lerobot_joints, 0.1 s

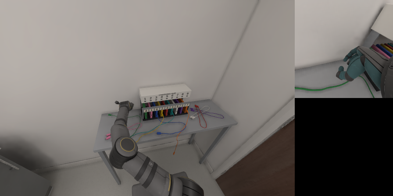R joints -57 69 -71 70 55 36 54, 676 169 924, 34 32 -88, 68 -73 0, 11, tips 14 23 91, 14 56 92, 5 37 62. Torso joints 515. Base. Camera 25 136 1504, 79 -17 -59, -21 -98 0
{"j1.pos": -57.2, "j2.pos": 69.1, "j3.pos": -71.2, "j4.pos": 70.4, "j5.pos": 54.8, "j6.pos": 35.9, "j7.pos": 54.0, "grip.pos": 13, "thumb_x.pos": 14.2, "thumb_y.pos": 23.2, "thumb_z.pos": 90.8, "index_x.pos": 14.4, "index_y.pos": 55.8, "index_z.pos": 91.5, "middle_x.pos": 5.4, "middle_y.pos": 36.8, "middle_z.pos": 61.9, "t1.pos": 515.4, "forward.pos": 0.0, "left.pos": 0.0, "turn_left.pos": 0.0}

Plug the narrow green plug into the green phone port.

{"j1.pos": -57.2, "j2.pos": 69.2, "j3.pos": -71.2, "j4.pos": 70.3, "j5.pos": 54.8, "j6.pos": 35.9, "j7.pos": 54.1, "grip.pos": 13, "thumb_x.pos": 13.9, "thumb_y.pos": 22.7, "thumb_z.pos": 90.8, "index_x.pos": 14.3, "index_y.pos": 56.1, "index_z.pos": 91.6, "middle_x.pos": 5.5, "middle_y.pos": 36.6, "middle_z.pos": 61.6, "t1.pos": 515.4, "forward.pos": 0.8, "left.pos": 39.0, "turn_left.pos": 0.1}
